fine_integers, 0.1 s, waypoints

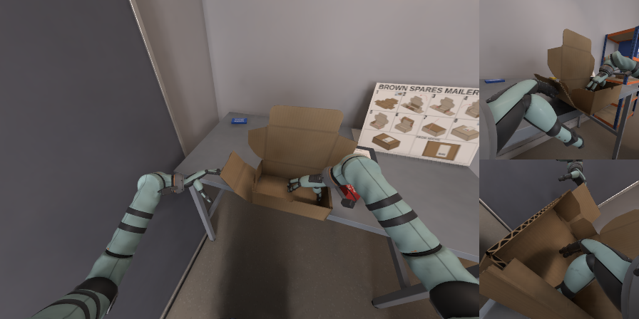R 567 -97 12, 13 0 -99, 21 98 3, 81, tips 13 -11 102, 18 89 104, 4 91 105. L 495 196 61, -9 -85 -53, -90 29 -32, 81, tips 13 10 103, 17 -88 104, 4 -90 105. Base. Head 14 31. Camera 180 24 497, 72 21 -66, 24 -97 -4
56697,-9727,1177,3177,29952,201,8060,1274,-1079,10206,1780,8927,10417,372,9074,10469,49463,19634,6128,12027,-19918,10350,8060,1310,1045,10297,1723,-8809,10374,365,-8980,10510,0,0,0,2428,5386

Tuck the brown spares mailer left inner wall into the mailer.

56655,-9941,616,3221,30010,39,7942,1535,-1155,10172,1774,9098,10359,438,8779,10586,49794,18126,6612,11839,-20714,10966,8060,1340,958,10276,1823,-8309,10517,365,-8981,10507,4,-14,4,2460,5483
